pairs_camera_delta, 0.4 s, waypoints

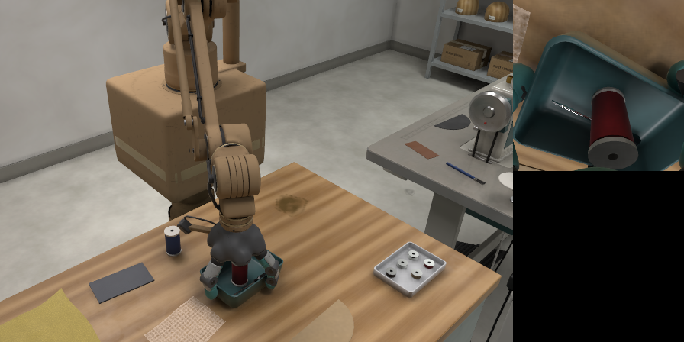R -38 194 959, -2 85 53, 69 -37 62, 110, tips 0 -62 120, 58 34 120, -58 33 120. Camera 706, 2 -85 -53

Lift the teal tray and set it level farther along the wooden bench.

position x=+0 y=-5 z=-3 grip=-19 thumb thumb_x=+0 thumb_y=+6 thumb_z=+1 index index_x=-15 index_y=-8 index_z=+1 middle middle_x=+15 middle_y=-7 middle_z=+1
